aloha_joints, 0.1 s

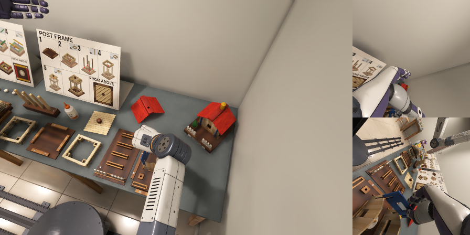R joints 41 63 -49 90 113 -61 -106, 540 -296 149, 43 17 -89, -25 97 6, 1, tips 15 38 124, 24 53 126, 6 54 125, -10 41 60, -22 40 54. L joints 51 25 -20 123 52 -71 119, 547 37 542, 18 -98 1, -93 -17 33, 96, tips 15 12 123, 21 -106 124, 4 -106 125, -13 -107 122, -28 -104 102. Torso joints 770. Base. Camera 328 -521 766, 49 26 -83, 51 -86 3
[0.898, 0.438, -0.350, 2.144, 0.910, -1.245, 2.078, 1.00, 0.015, 0.012, 0.123, 0.021, -0.106, 0.124, 0.004, -0.106, 0.125, -0.013, -0.107, 0.122, -0.028, -0.104, 0.102, 0.722, 1.100, -0.863, 1.578, 1.980, -1.066, -1.842, 0.01, 0.015, 0.038, 0.124, 0.024, 0.053, 0.126, 0.006, 0.054, 0.125, -0.010, 0.041, 0.060, -0.022, 0.040, 0.054, 0.770, 0.000, 0.000, 0.000]

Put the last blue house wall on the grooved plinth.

[0.898, 0.437, -0.351, 2.143, 0.910, -1.245, 2.077, 1.00, 0.015, 0.012, 0.123, 0.021, -0.106, 0.124, 0.004, -0.106, 0.125, -0.013, -0.107, 0.122, -0.028, -0.104, 0.102, 0.729, 1.087, -0.863, 1.552, 1.995, -1.098, -1.859, 0.00, 0.015, 0.042, 0.123, 0.023, 0.051, 0.125, 0.006, 0.051, 0.124, -0.010, 0.041, 0.061, -0.021, 0.040, 0.054, 0.770, 0.000, 0.000, 0.000]
